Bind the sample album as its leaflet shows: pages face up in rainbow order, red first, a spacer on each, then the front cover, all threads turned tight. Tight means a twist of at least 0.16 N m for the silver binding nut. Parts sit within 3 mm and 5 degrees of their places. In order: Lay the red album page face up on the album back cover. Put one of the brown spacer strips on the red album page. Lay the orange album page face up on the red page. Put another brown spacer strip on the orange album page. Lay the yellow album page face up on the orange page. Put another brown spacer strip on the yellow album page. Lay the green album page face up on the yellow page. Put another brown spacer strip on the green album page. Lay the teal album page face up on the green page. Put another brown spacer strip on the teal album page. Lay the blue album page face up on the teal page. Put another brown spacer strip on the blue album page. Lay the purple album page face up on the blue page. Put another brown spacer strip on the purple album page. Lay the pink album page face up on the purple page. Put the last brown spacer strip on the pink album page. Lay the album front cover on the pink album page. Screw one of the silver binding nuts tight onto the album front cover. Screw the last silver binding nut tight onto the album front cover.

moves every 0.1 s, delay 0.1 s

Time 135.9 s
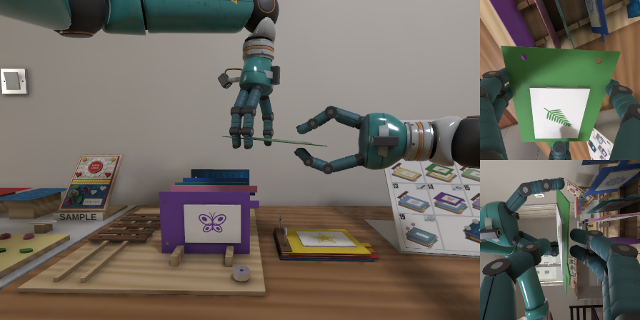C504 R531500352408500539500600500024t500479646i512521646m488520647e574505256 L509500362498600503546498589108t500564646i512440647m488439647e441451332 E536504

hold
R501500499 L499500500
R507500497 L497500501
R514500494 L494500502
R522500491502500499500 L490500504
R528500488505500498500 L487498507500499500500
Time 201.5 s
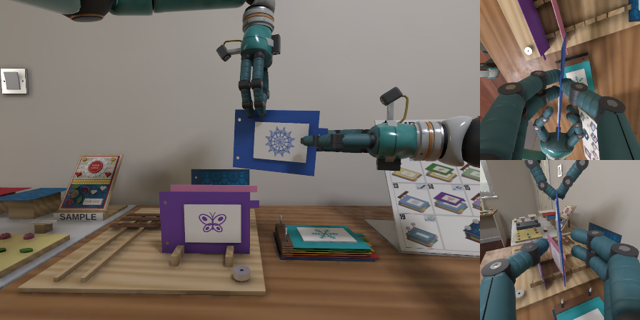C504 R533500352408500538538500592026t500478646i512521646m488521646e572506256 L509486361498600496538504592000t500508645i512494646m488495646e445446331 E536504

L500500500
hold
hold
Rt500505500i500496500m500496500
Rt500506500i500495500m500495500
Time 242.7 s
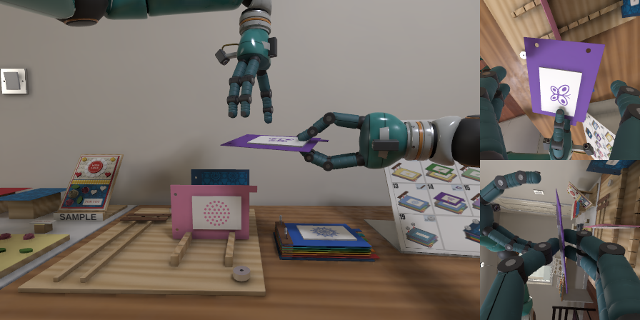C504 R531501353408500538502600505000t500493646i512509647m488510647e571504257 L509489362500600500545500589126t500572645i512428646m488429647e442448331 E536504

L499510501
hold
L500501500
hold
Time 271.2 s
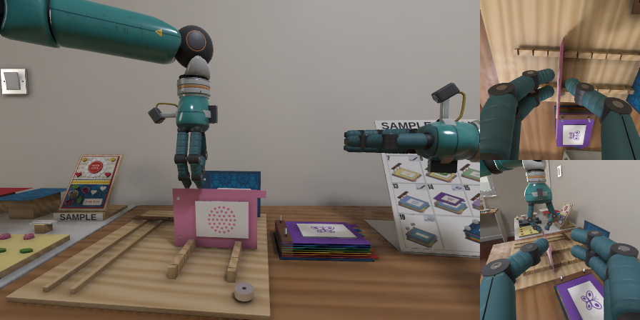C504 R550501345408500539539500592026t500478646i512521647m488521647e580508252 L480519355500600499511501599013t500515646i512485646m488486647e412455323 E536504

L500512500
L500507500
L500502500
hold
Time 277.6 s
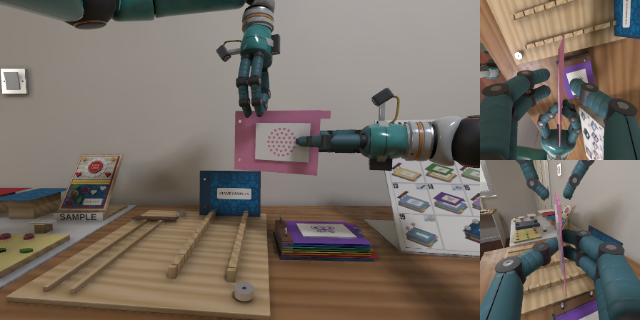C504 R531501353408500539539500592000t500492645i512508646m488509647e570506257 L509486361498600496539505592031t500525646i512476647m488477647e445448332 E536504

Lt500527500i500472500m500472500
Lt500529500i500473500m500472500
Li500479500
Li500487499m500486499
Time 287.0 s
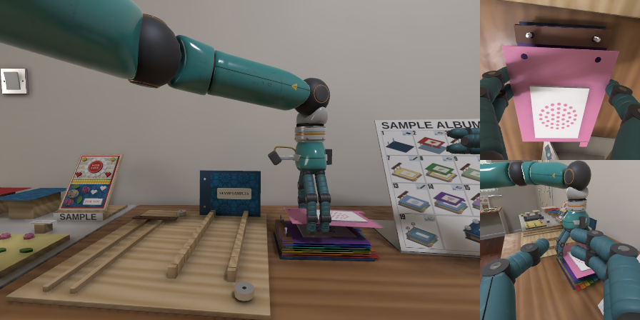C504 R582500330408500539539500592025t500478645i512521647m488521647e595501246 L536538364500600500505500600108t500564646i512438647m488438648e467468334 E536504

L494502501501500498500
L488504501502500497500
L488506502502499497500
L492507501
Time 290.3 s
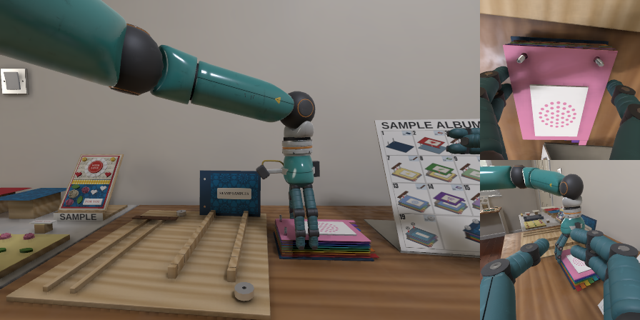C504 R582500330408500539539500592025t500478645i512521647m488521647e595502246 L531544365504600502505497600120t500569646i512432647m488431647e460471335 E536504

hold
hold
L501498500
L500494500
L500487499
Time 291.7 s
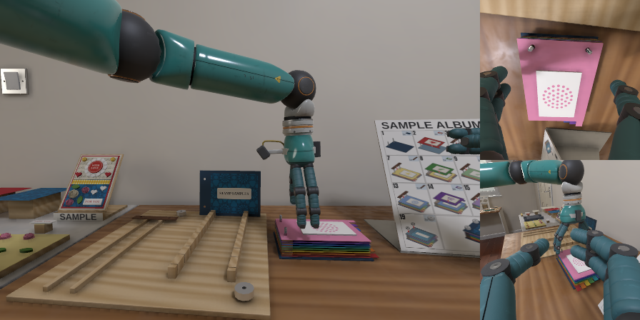C504 R582500330408500539539500592025t500478645i512521647m488521647e595502246 L531534365504600502505497600126t500572646i512429647m488429647e460466335 E536504

L494484502t500489500i500512500m500511500
L486473505500501500500t500490499i500511499m500510499
L476465508t500492499i500511499m500509499
L467464511t500494500i500511500m500510500
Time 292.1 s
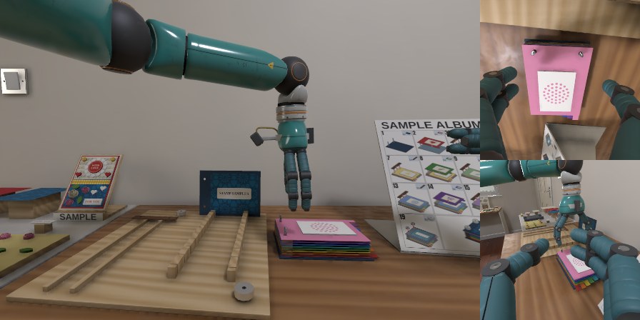C504 R582500330408500539539500592025t500478645i512521647m488521647e595502246 L527525366504600503506497600102t500561646i512442647m488441647e456463335 E536504

L461469513499501501500t500495500i500513500m500511500
L455477515t500494500i500513500m500512500
L452484516t500492500i500512500m500511500e465490495
L450492517500501501500t500491500i500512500m500512500e467493494
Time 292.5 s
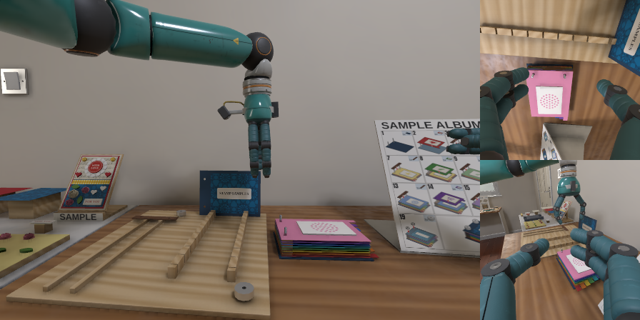C504 R582500330408500539539500592025t500478645i512521647m488521647e595502246 L509513372504600502507498600081t500554646i512457646m488454647e443457334 E536504

L449498518t500491500i500512500m500512500e469497494
L448501517499501501500t500491500i500512500m500512500
L449500517t500491500i500512500m500512500
L449502517500501501500t500490500i500510500m500512500
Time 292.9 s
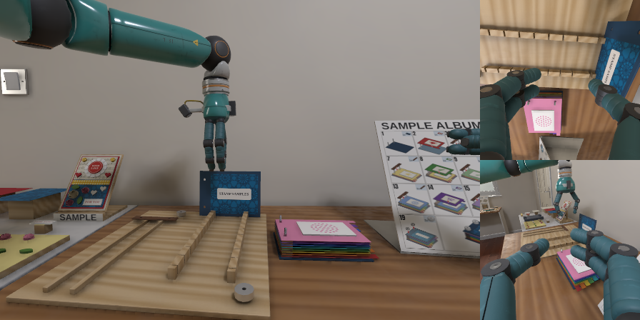C504 R582501330408500539539500592025t500478645i512521647m488521647e595502246 L486512379503600501508499600056t500543646i512471647m488468647e429455331 E536504

L449504517t500488500i500505500m500506500
L451510517500501501500t500488500i500503500m500506500
L453517517t500487500
L457526515500500502500t500496499i500504499m500505499
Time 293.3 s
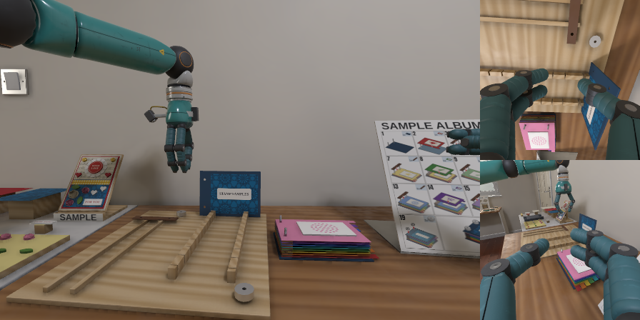C504 R582501330408500539539500592025t500478645i512521647m488521647e595502246 L464516387502600500510499600034t500529646i512478646m488478647e418456327 E536504

L462533513t500489496i500510497m500511497
L469539511500501501500t500496499i500502500m500503499
L476539509t500490497i500504499m500505498
L486531505t500502502i500495502m500495502
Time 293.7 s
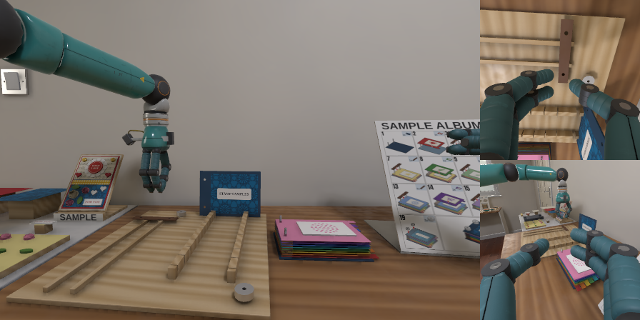C504 R582501330408500539539500592025t500478645i512521647m488521647e595502246 L448533393500600500511500599017t500519644i512484645m488485645e414462326 E536504

L494521502
L499511501
hold
Li500499500m500499500
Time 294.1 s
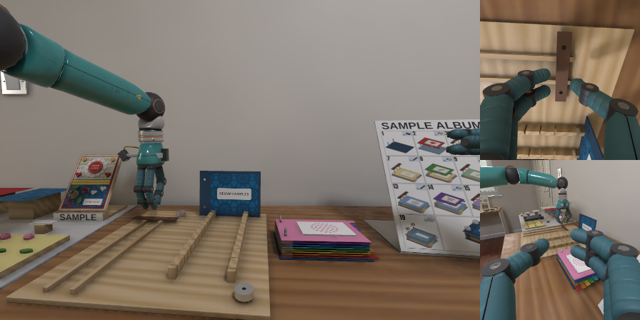C504 R582501330408500539539500592025t500478645i512521647m488521647e595502246 L446539393500600500511500599024t500521646i512480647m488481647e414464327 E536504

hold
L500500500
L500503501e502498501
L500508501
L501514502
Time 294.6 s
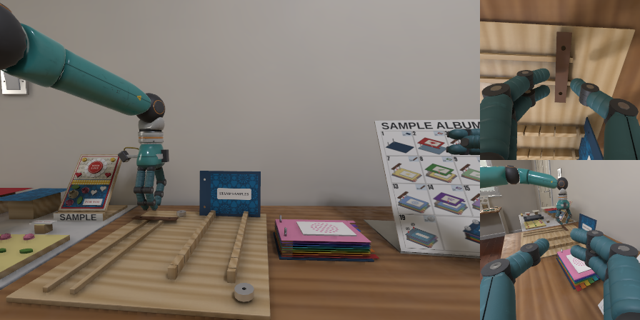C504 R582501330408500539539500592025t500478645i512521647m488521647e595502246 L446540394500600500511500599025t500522646i512480647m488480647e415464327 E536504

L500518501
L500515501
L500510500
L500505500
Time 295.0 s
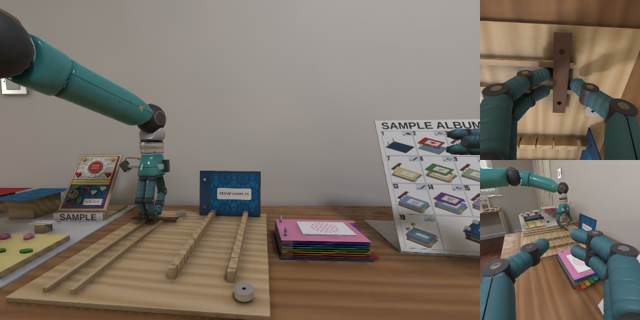C504 R582501330408500539539500592025t500478645i512521647m488521647e595502246 L446546394500600500511500599025t500522646i512480647m488480647e416467328 E536504

hold
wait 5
Lt500496500i500503501m500504500
Lt500495500i500504501m500506500
Lt500495500i500505500
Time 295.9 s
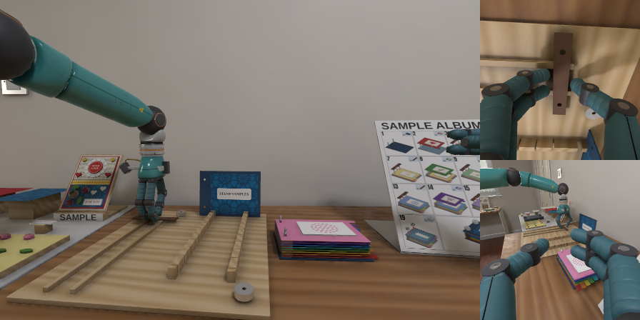C504 R582501330408500539539500592025t500478645i512521647m488521647e595502246 L446546394500600500511500599021t500520646i512480647m488482647e417467328 E536504

L500502501t500495500i500506500m500506500
Lt500495500i500506500m500506500
Lt500495500i500506500m500506500
Lt500494500i500506500m500501500
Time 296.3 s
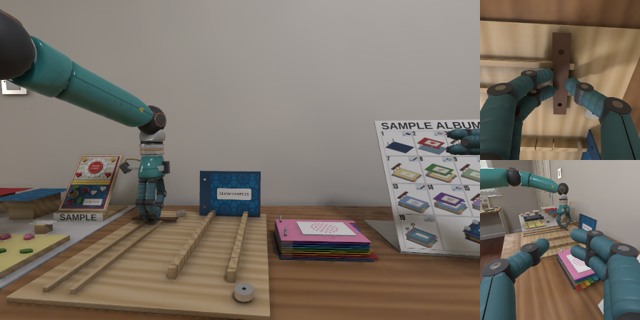C504 R582501330408500539539500592025t500478645i512521647m488521647e595502246 L446546394500600500511500599011t500515646i512484647m488487647e417467328 E536504

Lt500494500i500506500m500501499
Lt500493500i500501500
Lt500495498i500505498m500506498
Lt500493496i500509496m500509497
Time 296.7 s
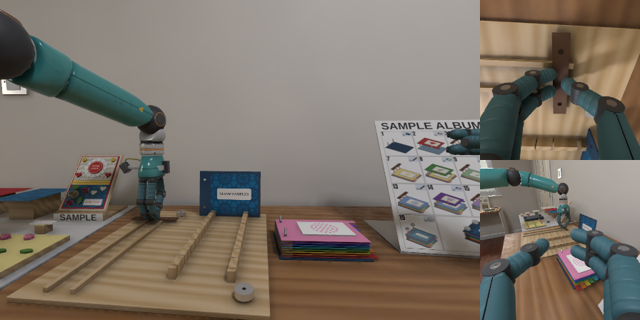C504 R582501330408500539539500592025t500478645i512521647m488521647e595502246 L446546394500600500511500599004t500509646i512487648m488488647e416467328 E536504

Lt500492496
L500502500t500491496i500509497m500510497
L500501500t500490495i500509497
Lt500489495i500510497m500510497
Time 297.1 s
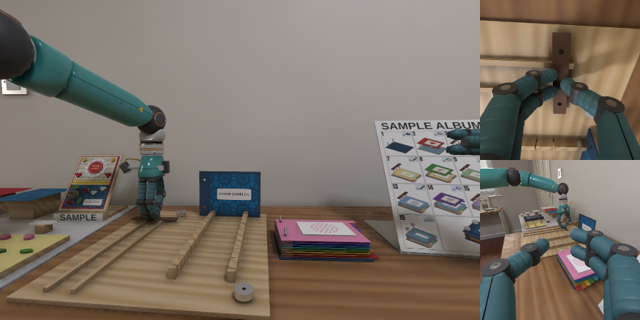C504 R582501330408500539539500592025t500478645i512521647m488521647e595502246 L446546394500600500511500599003t500509646i512489647m488490647e416467328 E536504

L500500501t500488494i500510496m500511496
L500498501
L501494500500501501500t500486493i500511495m500512495
L503488498500502501500
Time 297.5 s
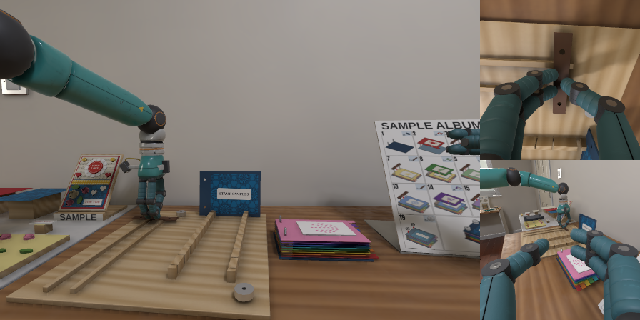C504 R582501331408500539539500592025t500478645i512521647m488521647e595502246 L446546394500600500511500599002t500509646i512490647m488490647e416467328 E536504

L512485495500507500500t500485493i500512495m500513495
L521485491500513500500t500484492i500513494m500514494
L527485489500517500500
L529485488500518500500t500482491i500514494m500515493
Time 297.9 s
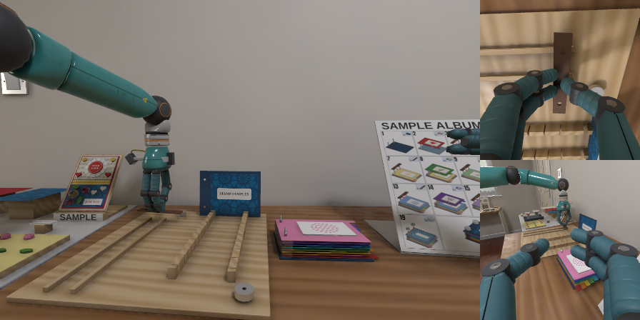C504 R582501330408500539539500592025t500478645i512521647m488521647e595502246 L451540392500600500521500598002t500509646i512490647m488490647e416464327 E536504

L530486488500518500500
L530488488500518500500t500481490i500515493m500517492
L529490488500518500500t500480489i500516493
L528491488499518500500
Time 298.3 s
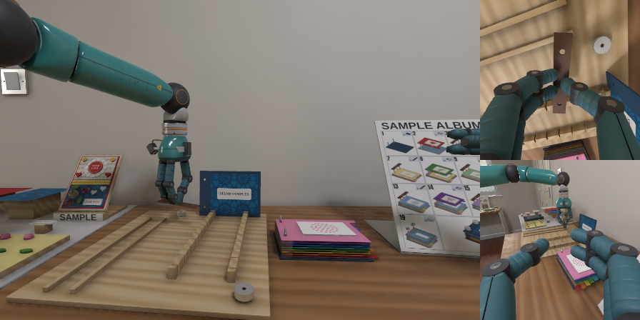C504 R582501330408500539539500592025t500478645i512521647m488521647e595502246 L464534387500600500547500588002t500509646i512490647m488490647e418462328 E536504

L527493489500517500500t500478488i500517492m500519491e510496504
L526495489500518500500e511496504
L525497490500518500500
L525499490500518500500
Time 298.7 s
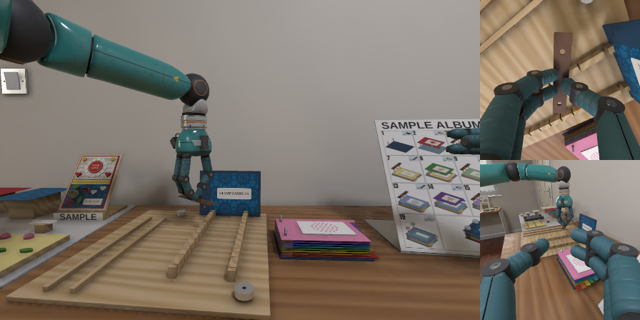C504 R582500330408500539539500592025t500478645i512521647m488521647e595502246 L476530382500600500569500572002t500509646i512490647m488490647e423461330 E536504

L526500490500518500500
L527500489500518500500
L527501489500518500500
L528501489500517500500
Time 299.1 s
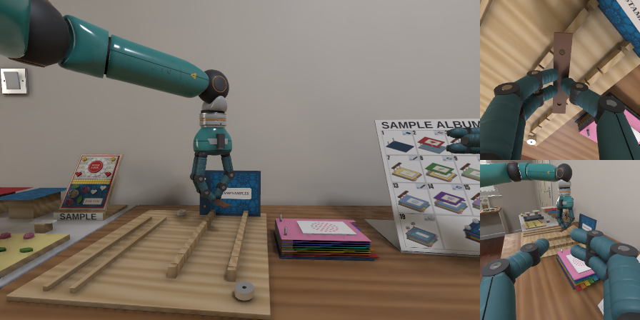C504 R582500330408500539539500592025t500478645i512521647m488521647e595502246 L489530376500600500588500547002t500509646i512490647m488490647e430462332 E536504

L529502488500517500500
L530503487500518500500
L531503487500518500500
L533503487500518499500
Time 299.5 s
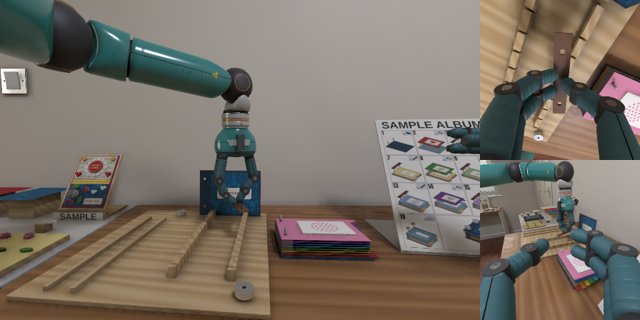C504 R582500330408500539539500592025t500478645i512521647m488521647e595502246 L502531371500600500598500522002t500509646i512490647m488490647e438464334 E536504

L532503487500517499500
L530504488500515500500e524501502
L521506492500511500500
L510508496500506500500
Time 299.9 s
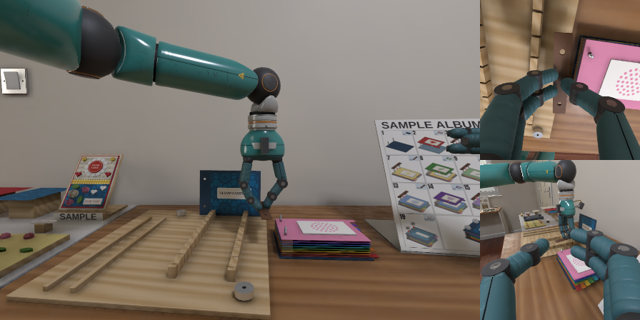C504 R582500330408500539539500592025t500478645i512521647m488521647e595502246 L514532366500600500600500500002t500509646i512490647m488490647e446465335 E536504

L503507498
hold
hold
hold
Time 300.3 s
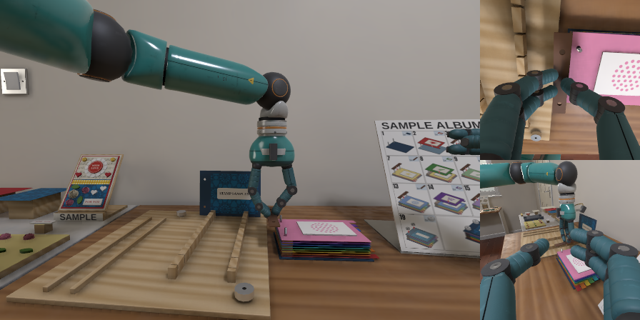C504 R582501330408500539539500592025t500478645i512521647m488521647e595502246 L517535365500600500600500494002t500509646i512490647m488490647e449466335 E536504

L506501500
L512503500499500501500
L514504500
L512506499
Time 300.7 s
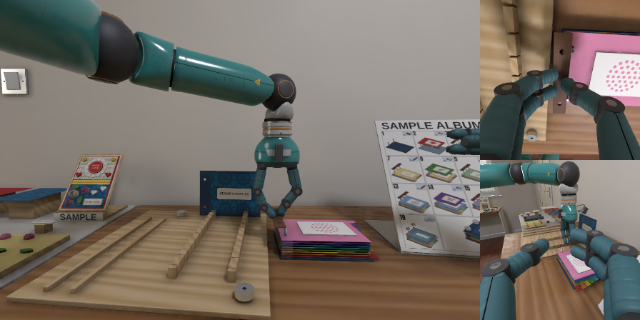C504 R582501330408500539539500592025t500478645i512521647m488521647e595502246 L521536365499600499600501494002t500509646i512490647m488490647e453467335 E536504

L506507499
L502507500
L500506500
L500506500
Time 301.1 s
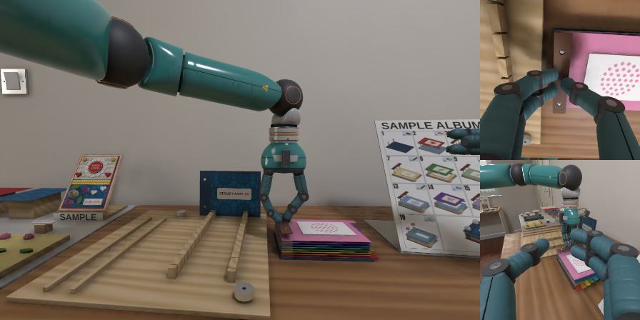C504 R582501330408500539539500592025t500478645i512521647m488521647e595502246 L523538365499600499600501494002t500509646i512490647m488490647e455468335 E536504

L500506500
L500505500
L500503500
hold
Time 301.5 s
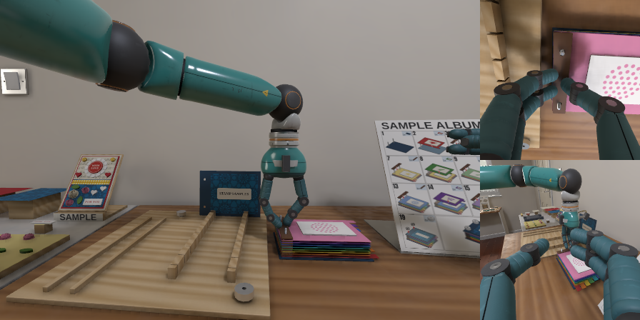C504 R582501330408500539539500592025t500478645i512521647m488521647e595502246 L523541365499600499600501494002t500509646i512490647m488490647e455470335 E536504

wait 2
Lt500485492i500512494m500513494
Lt500496497i500503497m500504497
Lt500505499i500497499m500497499
Lt500506500i500496500m500495499
Lt500507501i500495501m500495500
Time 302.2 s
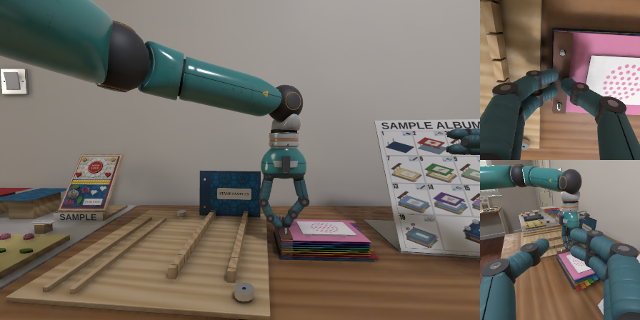C504 R582501330408500539539500592025t500478645i512521647m488521647e595502246 L523541365499600499600501494003t500510645i512489646m488490646e455470335 E536504

L500499500t500503501i500498501m500497501
L500493500
L499486501
L497479502500495500500m500501500
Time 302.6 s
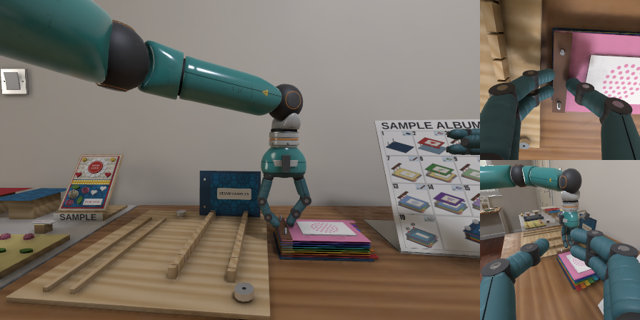C504 R582501330408500539539500592025t500478645i512521647m488521647e595502246 L523539365499600499600501494013t500516646i512486647m488485647e455469335 E536504

L494474504500489500500
L490473506500485500500
L488473509500483500500
L487475509500482500500
